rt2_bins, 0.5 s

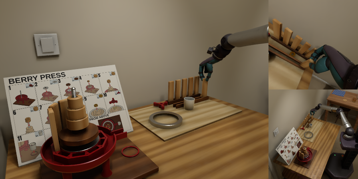R 589 -528 136, 0 0 -100, 95 -31 0, 7, tips 15 35 124, 24 58 125, 6 57 125, -10 40 63, -21 39 57. Base. Camera 187 526 402, 64 -71 -29, -75 -66 -3

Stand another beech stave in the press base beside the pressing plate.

0 129 140 167 128 128 135 255 128 128 129 128 127 128 128 126 128 128 129 124 128 129 126 128 128 128
